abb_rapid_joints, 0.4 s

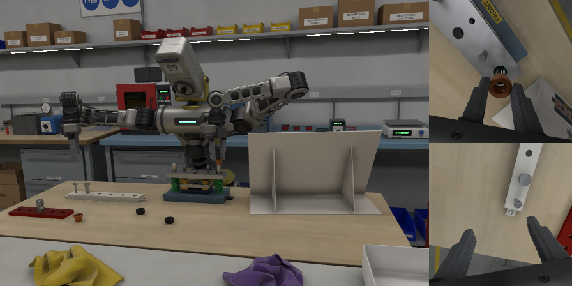R joints 117 85 -95 114 -79 109 -87, 336 -394 172, 0 0 -100, 89 46 0, 67. L joints 138 51 -117 134 -61 81 -66, 293 175 162, 0 0 -100, -65 76 0, 28. Torso joints 391. Base. Camera 1564 522 467, -95 -27 -19, -26 96 -4
T_ROB_R: MoveAbsJ [116.8,84.8,-95.0,113.8,-78.6,108.7,-86.7], vmax, fine, tool0;
T_ROB_R: g_MoveTo 66.7;
T_ROB_L: MoveAbsJ [137.9,51.1,-116.8,133.5,-60.7,80.5,-66.4], vmax, fine, tool0;
T_ROB_L: g_MoveTo 28.4;
Set_torso [391.5];
Set_base [0.0,0.0,0.0];

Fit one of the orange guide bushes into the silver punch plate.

T_ROB_L: MoveAbsJ [136.7,51.1,-117.5,134.4,-62.6,79.3,-65.7], vmax, fine, tool0;
T_ROB_L: g_MoveTo 0.0;
Set_base [-0.1,0.0,0.0];
